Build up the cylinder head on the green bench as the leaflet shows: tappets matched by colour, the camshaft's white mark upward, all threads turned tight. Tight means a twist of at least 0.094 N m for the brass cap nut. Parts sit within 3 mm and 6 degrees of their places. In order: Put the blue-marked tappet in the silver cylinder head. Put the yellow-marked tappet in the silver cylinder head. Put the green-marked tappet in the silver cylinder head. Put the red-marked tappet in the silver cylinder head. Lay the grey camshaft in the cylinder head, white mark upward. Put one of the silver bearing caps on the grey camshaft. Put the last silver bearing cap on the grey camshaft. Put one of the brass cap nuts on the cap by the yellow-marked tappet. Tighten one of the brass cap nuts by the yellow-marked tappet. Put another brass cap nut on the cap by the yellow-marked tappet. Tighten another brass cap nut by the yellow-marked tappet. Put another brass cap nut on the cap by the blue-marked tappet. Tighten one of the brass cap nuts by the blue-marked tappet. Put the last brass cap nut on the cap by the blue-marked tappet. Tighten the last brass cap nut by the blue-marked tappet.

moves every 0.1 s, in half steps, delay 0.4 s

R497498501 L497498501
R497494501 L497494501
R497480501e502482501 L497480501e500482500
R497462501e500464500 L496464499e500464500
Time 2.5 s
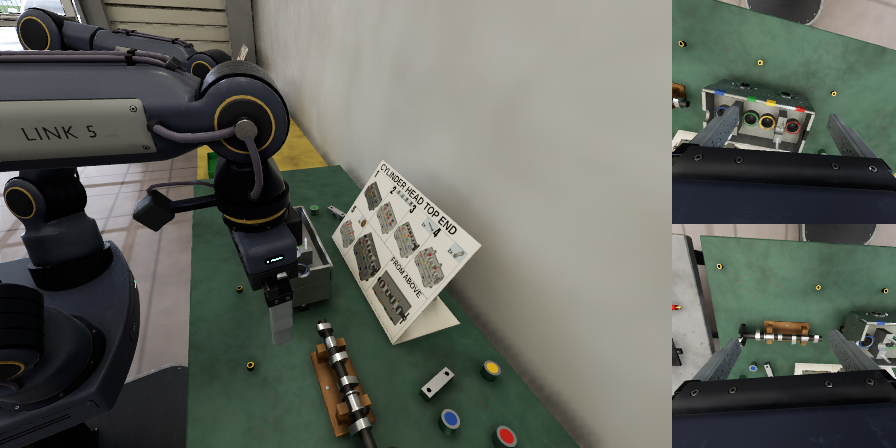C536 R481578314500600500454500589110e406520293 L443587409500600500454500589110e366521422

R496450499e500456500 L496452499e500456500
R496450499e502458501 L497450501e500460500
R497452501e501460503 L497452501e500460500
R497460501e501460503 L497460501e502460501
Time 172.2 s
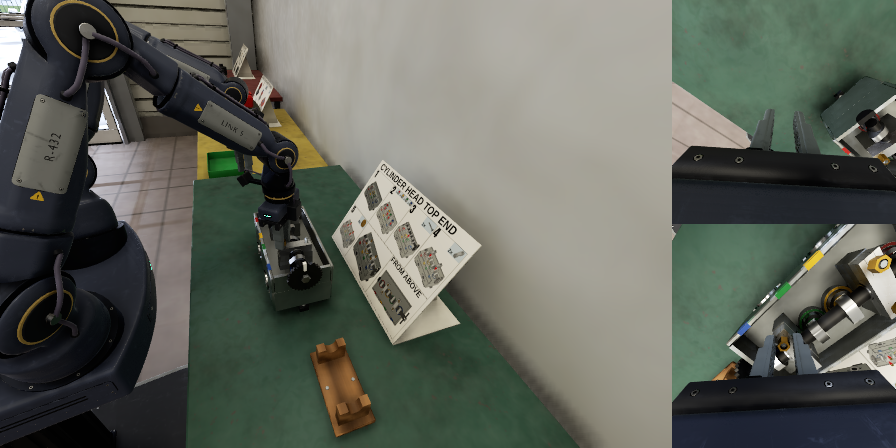C536 R474619392500600500512500599021e425512354 L436609467501600500584499446023e365517456

R499498497500396500500
R499498497498396499500
R499498496498396499500
R499498497500394500500
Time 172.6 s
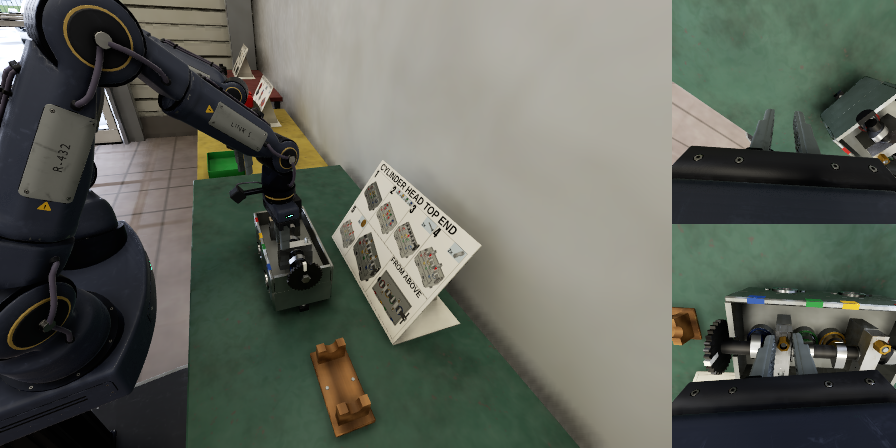C536 R474619392500600500436500577021e432511348 L436609467501600500584499446023e365517456

R499500497500396500500
R499500497500394500500
R499500497500394500500
R499498497500394500500
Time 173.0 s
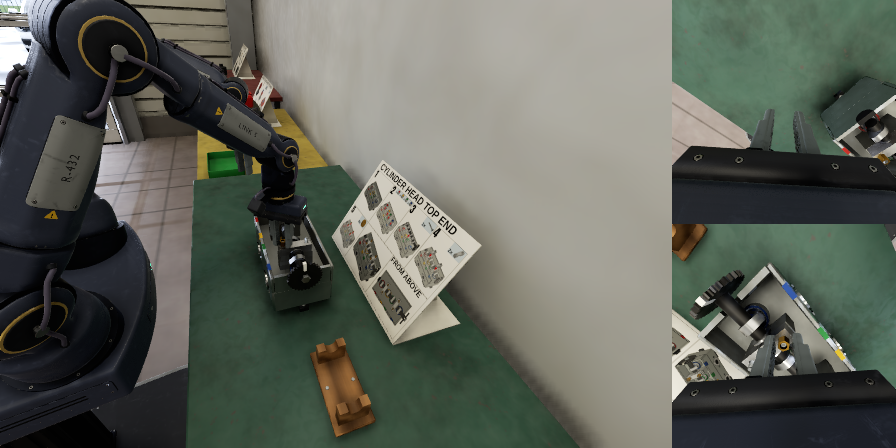C536 R474619392500600500400500508021e438511342 L436609467501600500584499446023e365517456

R499498497500394500500
R499498497500398500500e522510484
R499500497500396500500
R498500499500402500500
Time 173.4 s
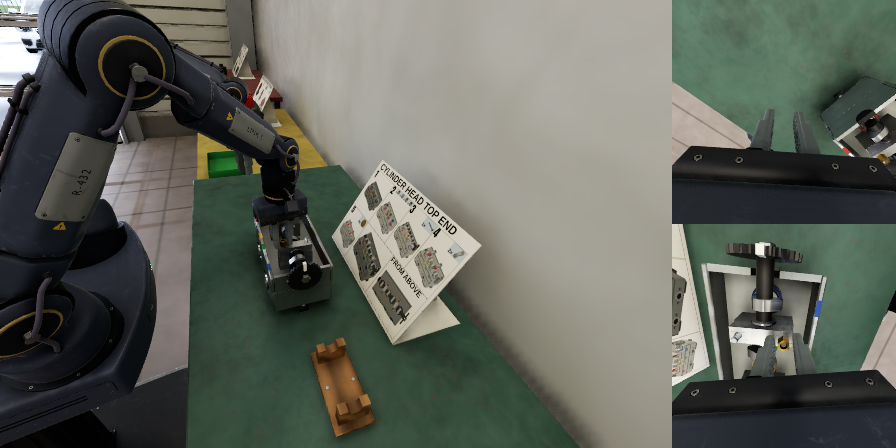C536 R474619392500600500426500433021e444513336 L436609467501600500584499446023e365517456

R499500497500438500500
R499498497
hold
R499498497500500500479
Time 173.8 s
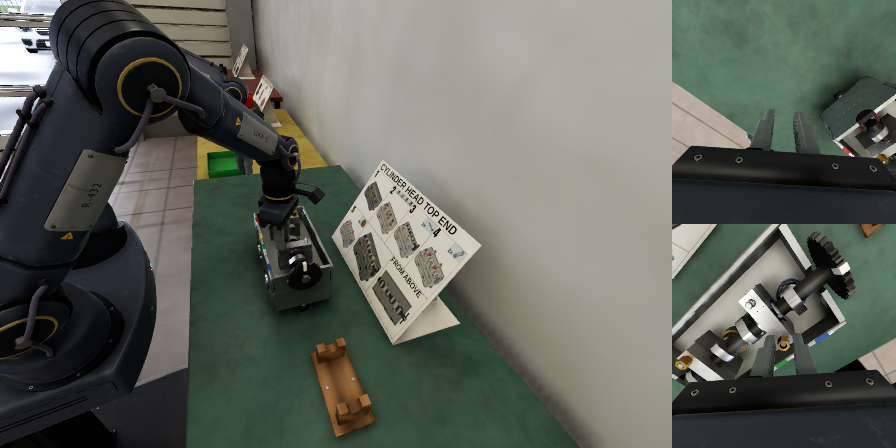C536 R474619392500600500495500400021e449516332 L436609467501600500584499446023e365517456

hold
hold
hold
hold
R499500497
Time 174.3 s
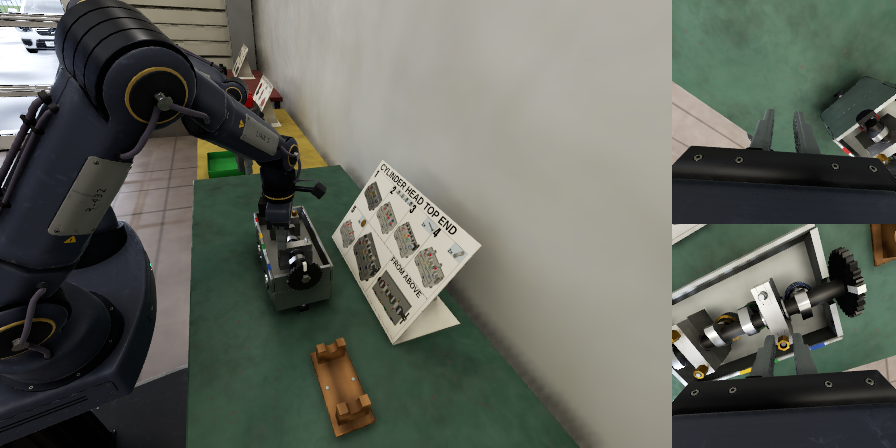C536 R474619392500600500504500400021e450516332 L436609467501600500584500446023e365517456

R499500497500508500500
R499500497500546500500
R499500497500584500500
R499500497500602500500
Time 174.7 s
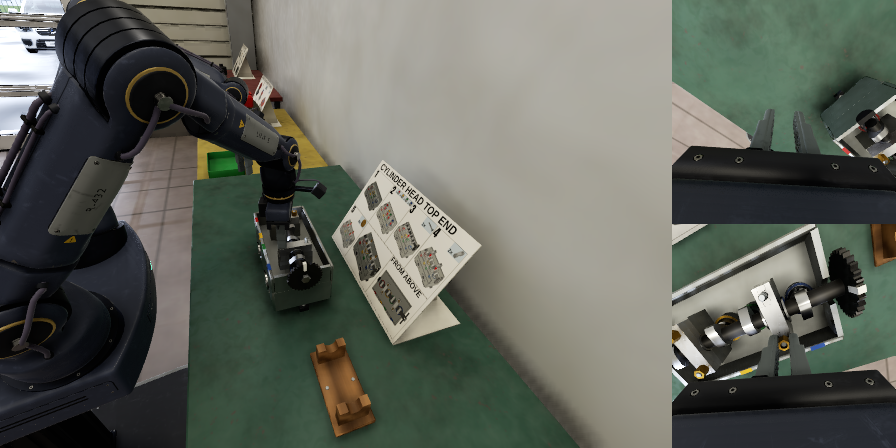C536 R474619392500600500504500400012e450516332 L436609467501600500584500446023e365517456

R499500497500606500500
R499500497500604500500e470490526
R499500497500606500500
R499498497500606500500
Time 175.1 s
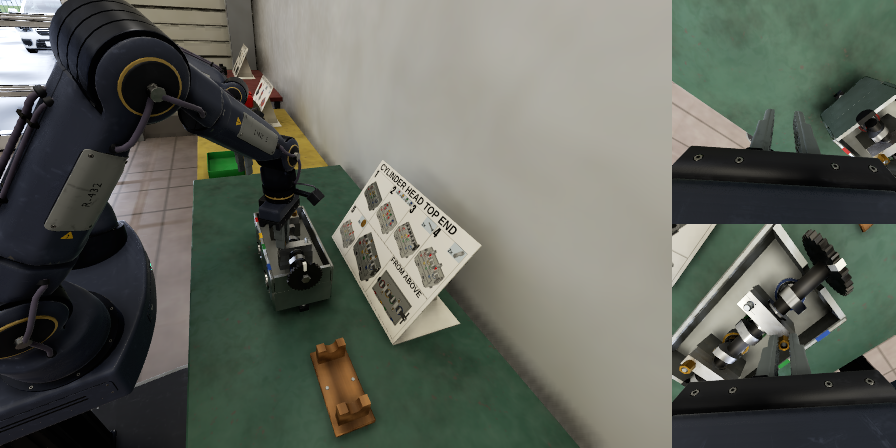C536 R474619392500600500452500412012e447514335 L436609467501600500584500446023e365517456

R499498497500606500500
R499498497500604500500
R499498497500604500500
R499498497500604500500
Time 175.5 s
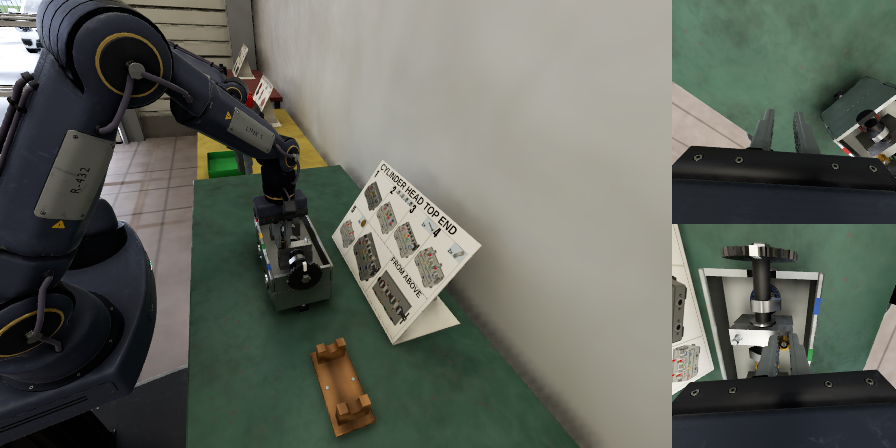C536 R474619392500600500403500475012e440512340 L436609467501600500584500446023e365517456

R497498497501604498500
R497498497501606498500
R497498497500604500500e468502534
R497498497500604500500
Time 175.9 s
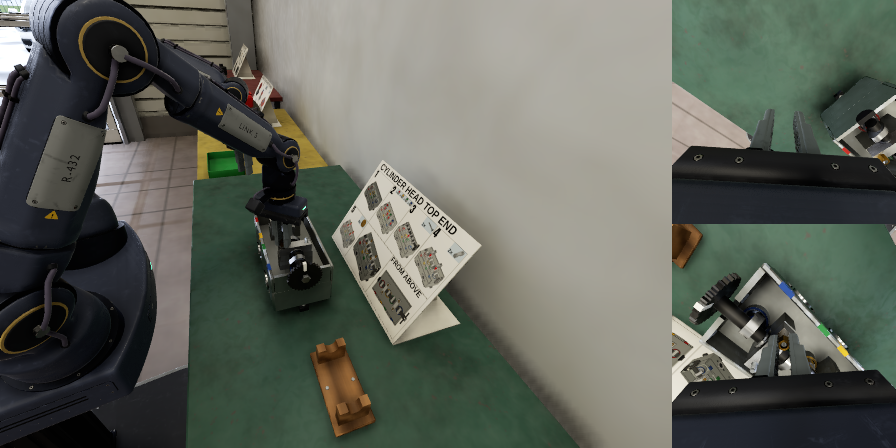C536 R474619392500600500414500552012e435511345 L436609467501600500584500446023e365517456

R497498497500606500500
R497498497502606501500
R496498499502602501500
R496498499500604500500
